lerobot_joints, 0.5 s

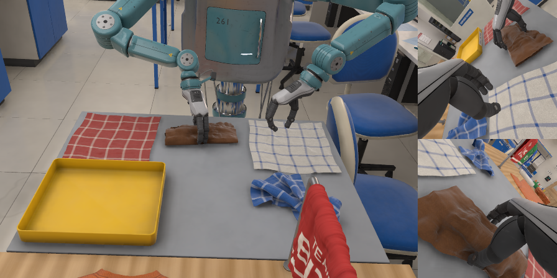R joints 65 36 -96 116 16 -65 75, 438 -69 17, 6 2 -100, 93 37 7, 75, tips 15 2 124, 22 92 126, 4 92 125. L joints 105 53 -123 110 85 -23 -7, 477 172 103, 10 -1 -100, -45 89 -5, 30, tips 15 -24 124, 21 -69 125, 4 -69 125. Torso joints 308. Base. Camera 1446 62 685, -82 -8 -56, -13 99 5
{"right_j1.pos": 65.1, "right_j2.pos": 36.0, "right_j3.pos": -95.6, "right_j4.pos": 116.1, "right_j5.pos": 15.8, "right_j6.pos": -65.0, "right_j7.pos": 74.6, "right_grip.pos": 79, "right_thumb_x.pos": 15.3, "right_thumb_y.pos": 1.5, "right_thumb_z.pos": 124.1, "right_index_x.pos": 21.6, "right_index_y.pos": 92.1, "right_index_z.pos": 125.6, "right_middle_x.pos": 3.8, "right_middle_y.pos": 91.8, "right_middle_z.pos": 125.1, "left_j1.pos": 104.9, "left_j2.pos": 53.0, "left_j3.pos": -122.7, "left_j4.pos": 110.4, "left_j5.pos": 84.8, "left_j6.pos": -23.4, "left_j7.pos": -7.2, "left_grip.pos": 31, "left_thumb_x.pos": 15.1, "left_thumb_y.pos": -24.4, "left_thumb_z.pos": 124.1, "left_index_x.pos": 20.7, "left_index_y.pos": -69.3, "left_index_z.pos": 125.0, "left_middle_x.pos": 4.0, "left_middle_y.pos": -69.0, "left_middle_z.pos": 125.3, "t1.pos": 308.2, "forward.pos": 0.0, "left.pos": 0.0, "turn_left.pos": 0.0}

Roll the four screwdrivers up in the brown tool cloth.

{"right_j1.pos": 65.6, "right_j2.pos": 35.8, "right_j3.pos": -95.5, "right_j4.pos": 116.1, "right_j5.pos": 17.6, "right_j6.pos": -65.5, "right_j7.pos": 74.0, "right_grip.pos": 71, "right_thumb_x.pos": 15.0, "right_thumb_y.pos": 6.1, "right_thumb_z.pos": 124.8, "right_index_x.pos": 20.6, "right_index_y.pos": 87.2, "right_index_z.pos": 125.6, "right_middle_x.pos": 3.8, "right_middle_y.pos": 85.8, "right_middle_z.pos": 125.1, "left_j1.pos": 104.9, "left_j2.pos": 52.9, "left_j3.pos": -122.7, "left_j4.pos": 110.4, "left_j5.pos": 84.8, "left_j6.pos": -23.4, "left_j7.pos": -7.3, "left_grip.pos": 31, "left_thumb_x.pos": 14.9, "left_thumb_y.pos": -24.1, "left_thumb_z.pos": 124.3, "left_index_x.pos": 20.6, "left_index_y.pos": -69.3, "left_index_z.pos": 124.9, "left_middle_x.pos": 4.0, "left_middle_y.pos": -68.7, "left_middle_z.pos": 125.2, "t1.pos": 308.2, "forward.pos": -0.1, "left.pos": 0.2, "turn_left.pos": 0.0}
